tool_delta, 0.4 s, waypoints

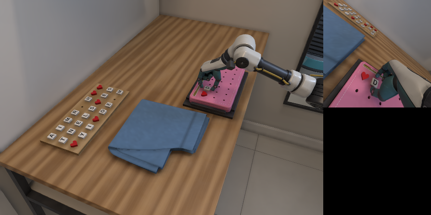R 189 651 892, -2 100 -1, -91 -1 42, 19, tips 15 24 124, 15 70 126, 6 44 71, -10 40 63, -22 39 57. Base. Camera 710, 0 65 76, 100 0 0

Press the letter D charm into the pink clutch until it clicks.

R497483484500498500499t500500500i500500500m500500503r500500503l500500502 B500500500
